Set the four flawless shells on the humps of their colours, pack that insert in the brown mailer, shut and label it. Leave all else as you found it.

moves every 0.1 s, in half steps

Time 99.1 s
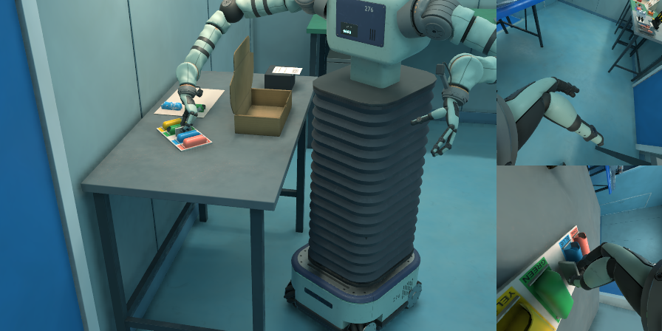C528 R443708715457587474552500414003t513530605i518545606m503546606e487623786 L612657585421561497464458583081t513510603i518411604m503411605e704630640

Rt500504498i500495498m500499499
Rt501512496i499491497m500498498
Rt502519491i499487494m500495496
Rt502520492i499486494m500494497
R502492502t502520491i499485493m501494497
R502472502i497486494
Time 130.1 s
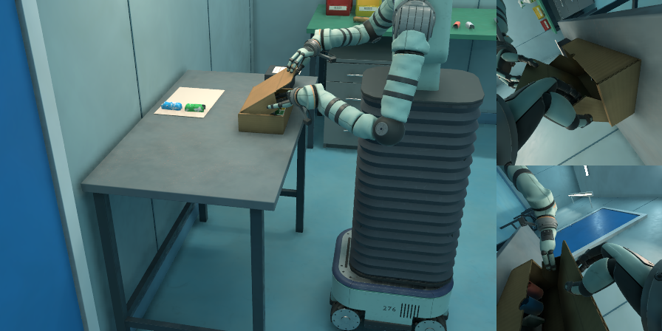C528 R540671751445574461465438430031t513518604i518562606m504561605e625658834 L521689721409538519479500402024t513479604i518442605m504442605e604676636

Ri500499500 L562472475
Ri500498500 L563470458t500504500i500497500m500497500
L533480432t500509500i500491500m500491500e533470434
L494492413t500514500i500486500m500486500e501452418
L461492422499494494500t500517500i500483500m500483500
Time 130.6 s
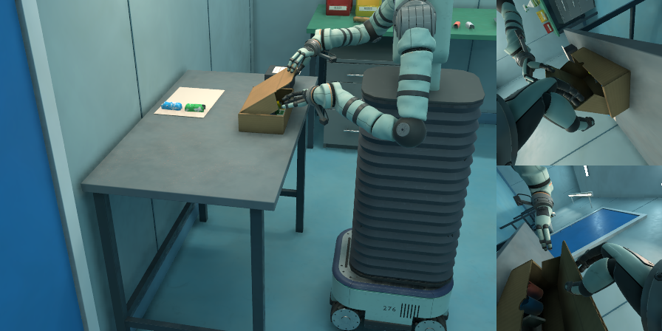C528 R540671751445574461465438430030t513518604i518561606m504561605e624658834 L531684706409538519479500402040t513487604i518434605m504434605e613670622

R502502498 L444488446499486484500t500518500i500484500m500483500
R512516498 L435484481497482478500i500489500
R524534497i499499499 L433482510495480477500
R530548498 L436482526495478475500t500502500i500498500
R532558495 L441482531497476474500
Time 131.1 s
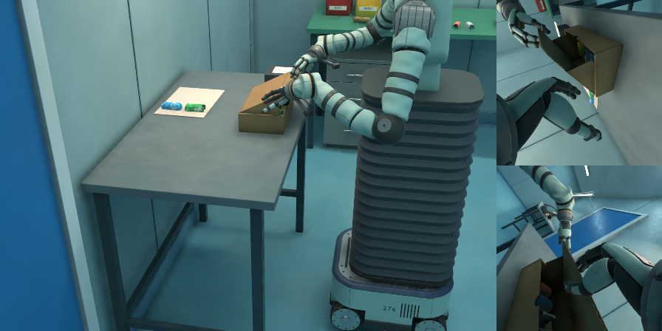C528 R544678750445574461465438430030t513518604i517561605m504561605e629661833 L513682701417556503496500400075t513505604i518417605m504417605e598671628

R527562494 L449488537497476474500e436514583
R523562495i501498500 L459492548497478474500e439510589
R520562498 L472496559497478474500
R514556499 L482500567495478475500
R508532498 L487502572495478475500
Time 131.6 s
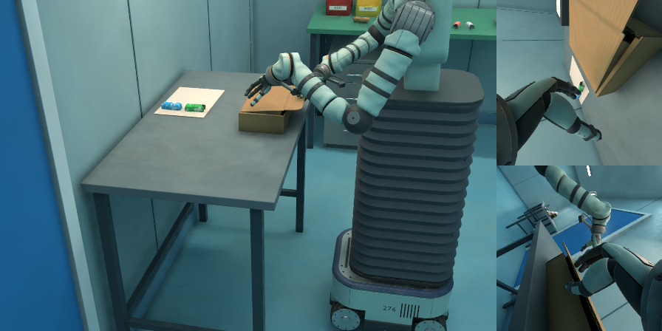C528 R549694749445574461465438430031t513518604i518561605m504561605e631661833 L503681713433573487515496401075t513504604i518417606m504417605e581672652

L489504574497478474500e453480588
Ri500497500 L491504573497478474500e445466569
L489504572497478474500e439454560
L489504572497478474500e439444560
L489506572499478474500e443438561
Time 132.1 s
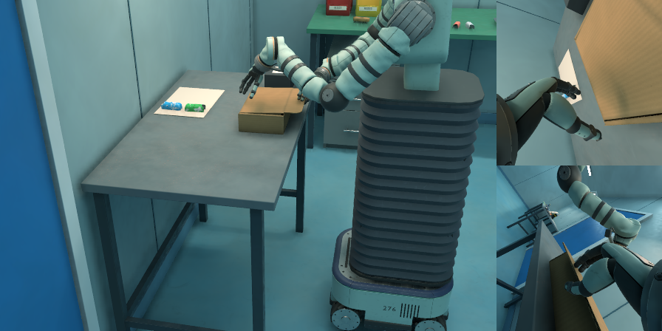C528 R550697749445574461465438430030t513518604i518560606m504561605e631661833 L499684735461587470535484408075t513504604i518417606m504417605e566662672

R502498500 L488512570499480476500e452434561
L490522561497482478500e461438559
L499540535499488486500e484468538
L507554513
L512544499
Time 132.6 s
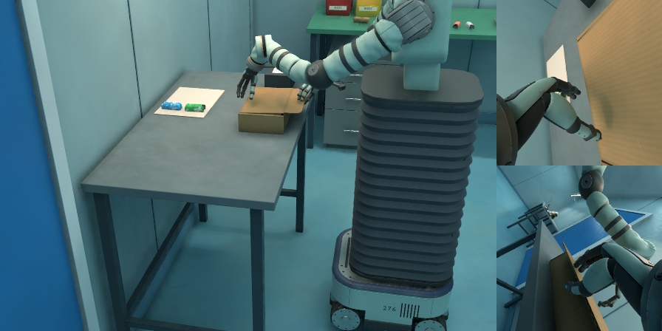C528 R550697749445574461465438430030t513518604i518560606m504561605e631661833 L498694749480591464545475414075t513504604i518417606m504417605e558651685

L517528494
Ri500499499 L513512493
L505502497
hold
hold
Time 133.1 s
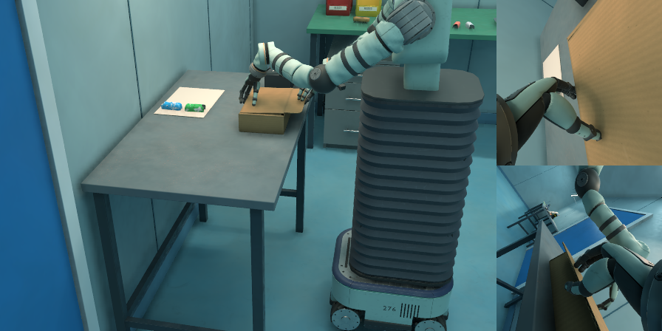C528 R550697749445574461465438430030t513518604i518560605m504561605e631661833 L500698748480591465544476414075t513504604i517416605m504417605e560653684

hold
Li501501500
Ri500500501
R501498496
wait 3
R502524498503500516500i500501499 L503498497502502502500
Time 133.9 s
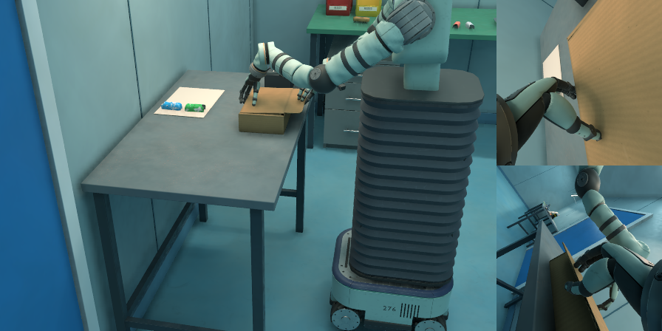C528 R550697749445574461465438430030t513518604i518560606m504561605e631662833 L500698748480591465544476414075t512505604i517417605m504417605e560653683

R500550498507498531500 L505498495504504501500i502500500
R494550499511500543500
R486542501513500550500 L503500497500502500500
R482530502513498550500i500499500e474514475 Li502502501
R478518503512498547500i500499501e472512475 L502498498498502498500
